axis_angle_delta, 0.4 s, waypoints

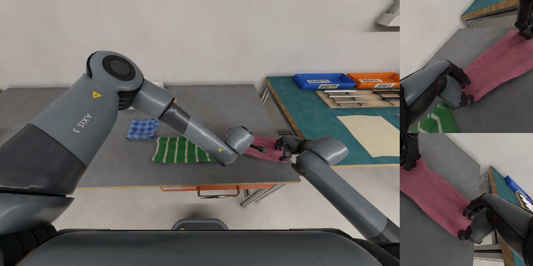R 425 -366 829, -1 -1 -100, 99 -14 -1, 37, tips 17 20 124, 26 73 124, 6 74 124, -15 74 121. L 469 -163 829, 1 0 -100, -98 22 -1, 27, tips 17 -25 123, 25 -69 125, 6 -68 124, -14 -68 121. Base. Head 0 52. Camera 126 0 1361, 62 0 -79, 0 -100 0

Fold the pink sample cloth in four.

right position: -0.1 0.0 -0.2; rotation: 0.09 -0.93 0.37 0.8; gripper: 3.7; thumb: 0.0 0.0 0.0; index: 0.0 0.0 0.0; middle: 0.0 0.0 0.0; ring: 0.0 0.0 0.0
left position: 0.0 0.1 -0.2; thumb: 0.0 -0.1 0.0; index: 0.0 0.0 -0.1; middle: 0.0 0.1 0.0; ring: -0.1 0.0 0.0
base: 0.0 0.0 0.0
head: 0.1 0.0
